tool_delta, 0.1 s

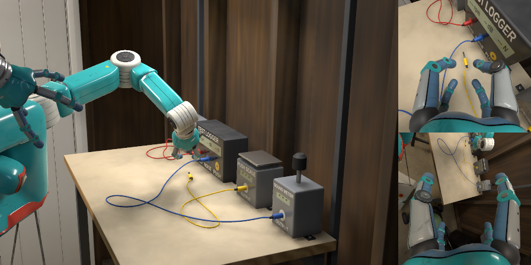R -294 235 1004, 46 62 63, 87 -18 -46, 126, tips 0 -73 123, 72 0 123, 0 72 123, -72 0 123. L -38 507 1595, 4 69 72, 74 -51 44, 46, tips 0 30 124, 29 0 123, 0 -29 123, -30 0 123. Base. Camera 632, 0 27 96, 100 0 0

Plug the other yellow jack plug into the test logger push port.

R500500500500500500500 L504495541510509488499t500500500i500500500m500500500r500500500 B500500500
